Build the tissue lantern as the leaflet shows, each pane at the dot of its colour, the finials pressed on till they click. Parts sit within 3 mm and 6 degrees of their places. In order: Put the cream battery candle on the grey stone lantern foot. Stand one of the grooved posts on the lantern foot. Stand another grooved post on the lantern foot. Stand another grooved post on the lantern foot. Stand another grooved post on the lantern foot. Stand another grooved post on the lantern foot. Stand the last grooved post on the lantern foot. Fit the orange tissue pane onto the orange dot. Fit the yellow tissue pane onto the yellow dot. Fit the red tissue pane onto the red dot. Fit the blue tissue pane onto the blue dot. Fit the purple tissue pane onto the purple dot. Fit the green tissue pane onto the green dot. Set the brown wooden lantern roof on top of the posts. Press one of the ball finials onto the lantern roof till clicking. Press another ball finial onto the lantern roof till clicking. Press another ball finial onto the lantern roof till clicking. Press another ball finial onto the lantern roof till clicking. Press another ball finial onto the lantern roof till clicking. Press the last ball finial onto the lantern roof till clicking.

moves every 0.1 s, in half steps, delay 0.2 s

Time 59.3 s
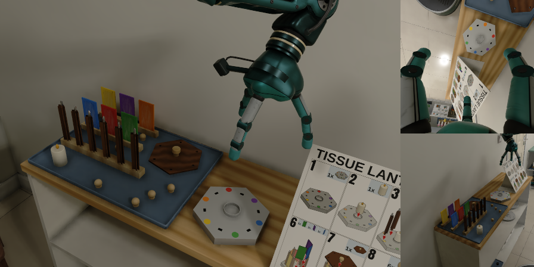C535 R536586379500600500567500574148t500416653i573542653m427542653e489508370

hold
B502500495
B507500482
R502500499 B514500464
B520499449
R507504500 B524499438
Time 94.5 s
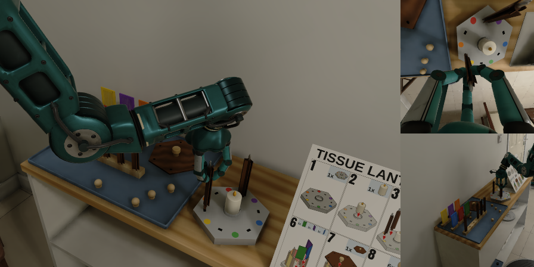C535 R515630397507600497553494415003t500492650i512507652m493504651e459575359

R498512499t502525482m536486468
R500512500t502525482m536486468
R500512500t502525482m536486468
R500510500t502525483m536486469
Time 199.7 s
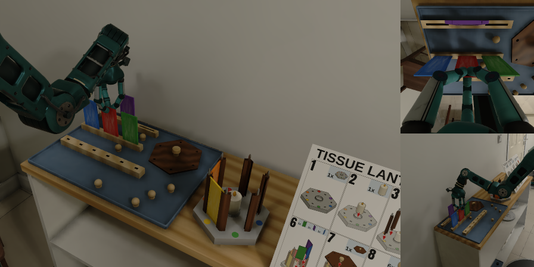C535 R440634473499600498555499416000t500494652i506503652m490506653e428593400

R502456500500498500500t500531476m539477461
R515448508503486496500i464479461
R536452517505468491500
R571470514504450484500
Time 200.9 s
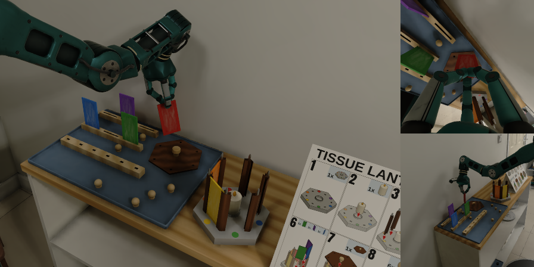C535 R487626471521598506597480489000t500495651i505503651m490506652e451573412

R592498446490412487500
R576490444489406490500
R568484445487402494500
R562476444486402496500
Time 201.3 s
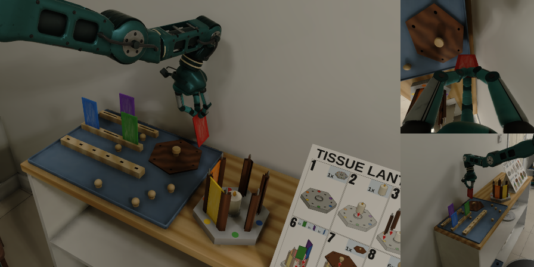C535 R510627460524596513583472548000t500495651i505503651m490506652e464557414

R556466443486404500500
R550462440483408504500
R546452440483410504500
R541444439485412504500
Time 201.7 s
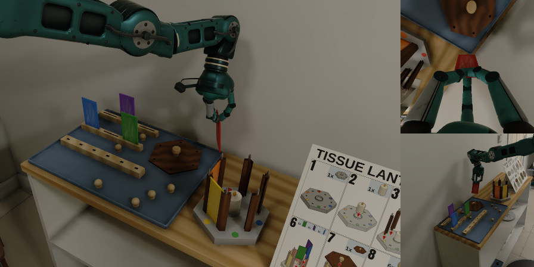C535 R524620446510598518522480596000t500495651i505503651m490506652e473550410

R533440434487416506500
R526434429489418505500
R518432424492420501500
R510432423492422497500
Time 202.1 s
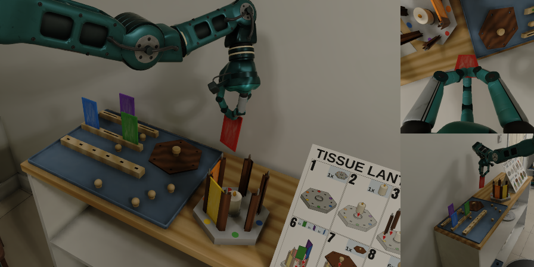C535 R531608434498599512468488594000t500495651i505503651m490506652e474555405

R504438428493428493500
R498452441493440491500
R496470455495452491500
R496494473497468494500
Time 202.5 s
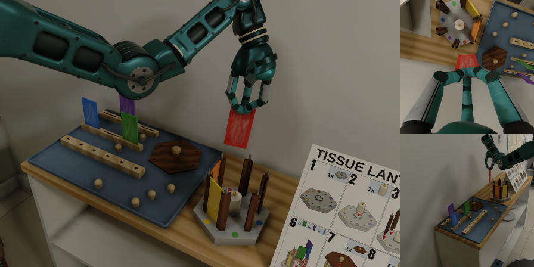C535 R533594417496600505424494564000t500495651i505503651m490506652e473566396

R498512488499482496500
R499512496
hold
R498500500500500500500
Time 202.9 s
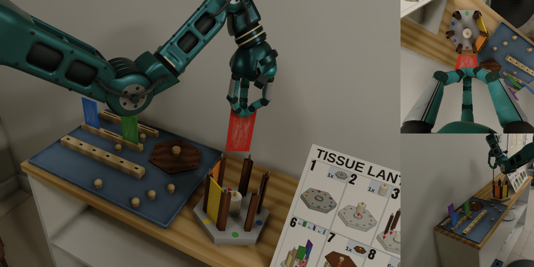C535 R533593412500600503412499547000t500495651i505503651m490506652e470573391

hold
R500500500
hold
R500500500
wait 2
R500502500
R500506500500500502500
R502510500
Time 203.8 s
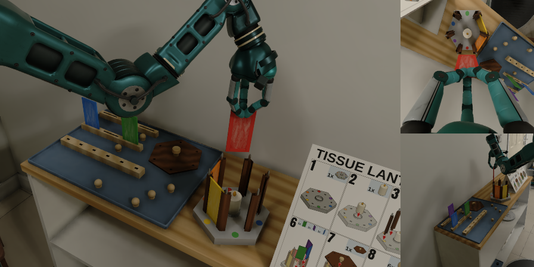C535 R533594412500600503412499547000t500495651i505503651m490506652e470573391

R502510500
R500510500
R500510500
R500510500
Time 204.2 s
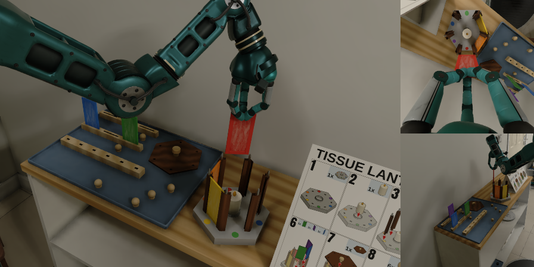C535 R533596412499600502412498547000t500495651i505503651m490506652e470574391

R500512500
R498512500
R498512500
R500510500
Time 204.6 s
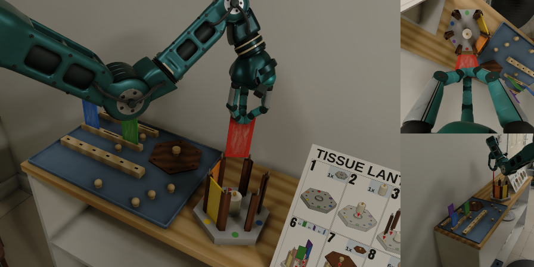C535 R533598412499600502412498547000t500495651i505503651m490506652e469575390

R500512500
R500512500
R500508500
hold
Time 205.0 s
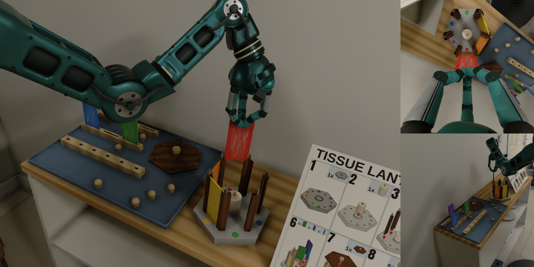C535 R533601412499600502412498547000t500495651i505503651m490506652e469576390

hold
R500516500
R500534500
R498556500
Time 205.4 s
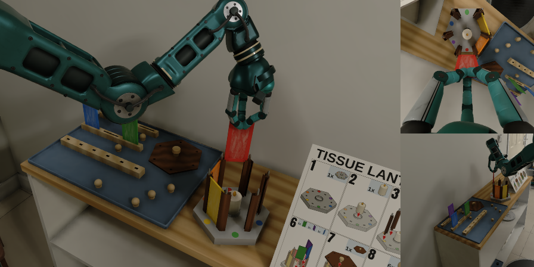C535 R533603412499600502412498547000t500495651i505503651m490506652e468577390

R498572500
R500578500
R500576500
R500566500
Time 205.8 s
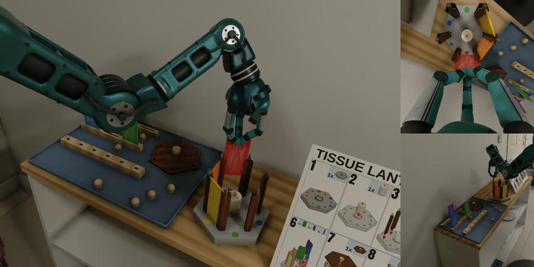C535 R533617412499600502412498547000t500495651i505503651m490506652e464581388

R500552500500498500500t500530477i465480463m538478462
R498538500t500521484i473484474m530482473
R498524500t500503496i493496493m511493492
R500510500t500489501i509505501m496502500
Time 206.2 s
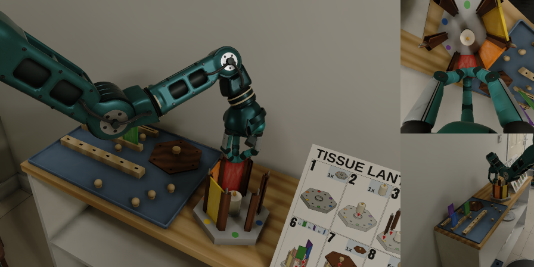C535 R533628412498600502411497546000t500495651i505503651m490506652e462583386

Rt500488502i510506502m494504501
Rt500489502i510506502m493504501
Ri507504501
R500496500i503502500m498501500
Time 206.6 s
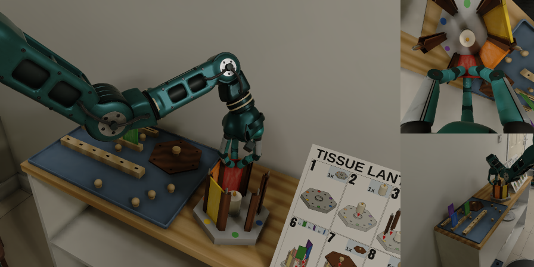C535 R533630412499600502411498546017t500483652i514508652m485509652e462584386

R500476500i501500500
R498456502m501499500
R487442508502494502500t500501500
R469440518501486504500t500499500i501501500m499500500
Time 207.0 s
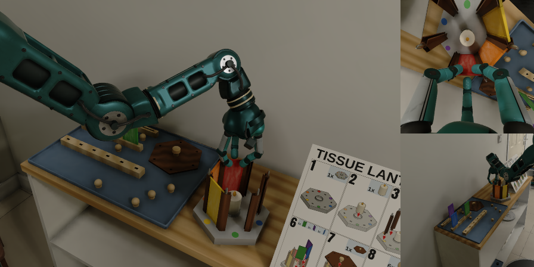C535 R533625412499600502411498546022t500481652i516510652m483510653e462584386

R440452540497476504500
R411470563496468501500
R395488575496462499500
R388498580496458499500
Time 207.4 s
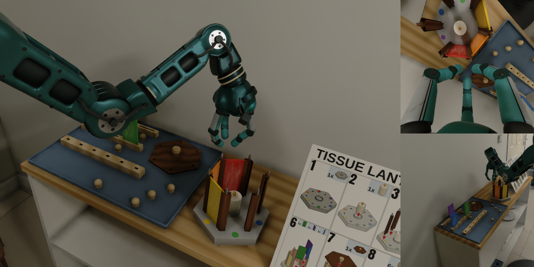C535 R521615420497600501405497531023t500480652i517510652m483510653e457586390

R389504578498456500500
R389506576500456502500
R389508574500454502500
R389508574500454500500
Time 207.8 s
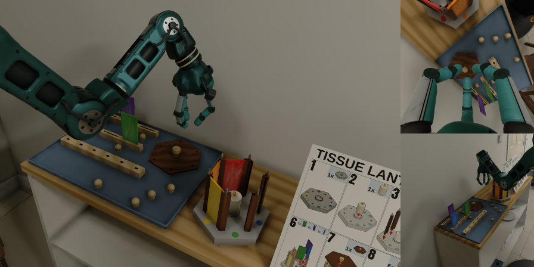C535 R499615435498600499400498503024t500480652i518510652m482510653e447590393

R385510573500452502500
R383512573500450502500
R385512571502450500500
R384510569502450500500
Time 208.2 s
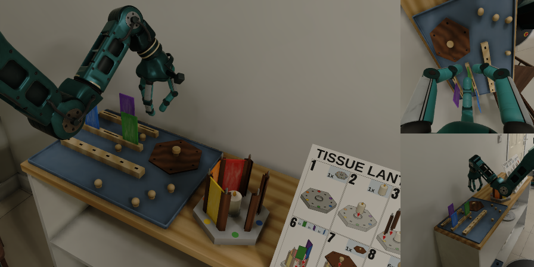C535 R475617451499600497405498468024t500480652i518510652m482510653e434594397

R384512567502450502500
R384514565504450503500
R385514563504452501500
R385516559504454499500
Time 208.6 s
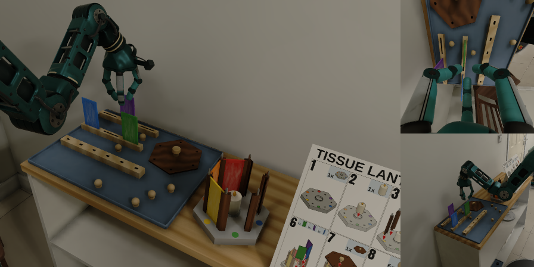C535 R450620466500600497424498435024t500480652i518510652m482510653e423594400

R400518551506460499500
R420522542506468501500
R450524526504480501500
R474524513504490501500
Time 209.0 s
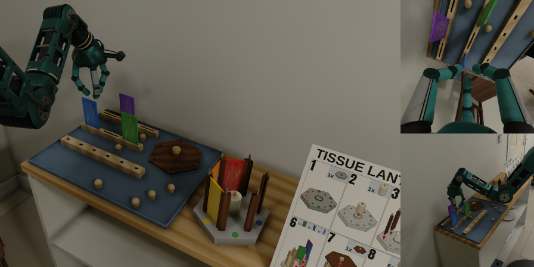C535 R427624478502600500449501414024t500480652i518510652m482510653e414594402

R491516505
hold
hold
hold
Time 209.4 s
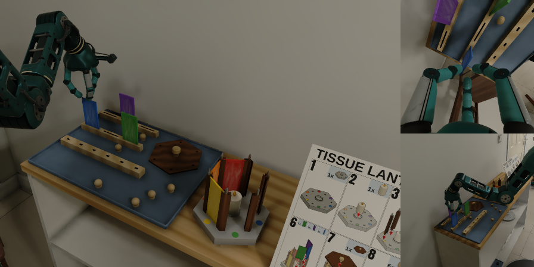C535 R421628480501600502455503411024t500480652i518510652m482510653e412594402

hold
R502514500
R504528501t500502500i498499500m503498500
R504530501t500504500i496498500m505497500
R502522500t500504500
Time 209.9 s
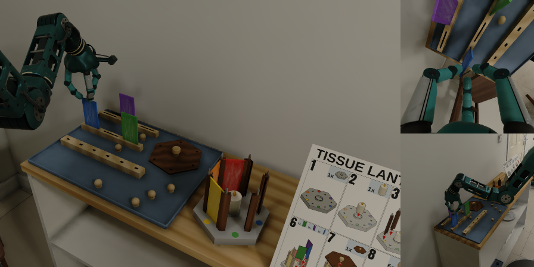C535 R421630480501600502455503411024t500480652i518510652m482510653e412594401

Rt500504500i496498500m505497500
R500502500t500504500i496498500m505497500
R500500500t500504500i496498500m505497500
Rt500504500i496497500m505497499
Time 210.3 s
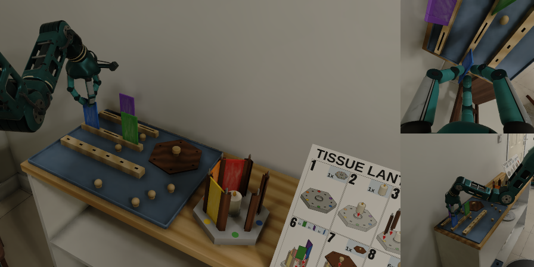C535 R422634481501600502455503411014t500485652i514508652m488507653e412595400

Ri495497500
Rt500499500i495497500m501500499
Ri495497500
Rt500503499i498499499m502499499
